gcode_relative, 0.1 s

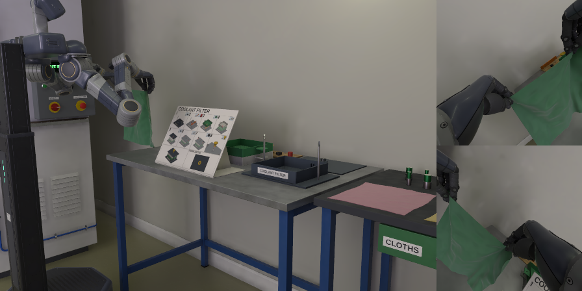R 469 -146 1197, 38 20 -90, 88 24 42, 0, tips 14 51 123, 22 55 127, 2 52 128, -13 47 122, -28 49 109. L 468 65 1192, 40 -17 -90, -89 18 -43, 0, tips 15 -53 122, 24 -57 127, 4 -47 125, -12 -47 122, -27 -49 109. Base. Camera -669 -1868 1270, 68 71 -17, 72 -69 -1

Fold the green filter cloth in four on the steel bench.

G4 P0
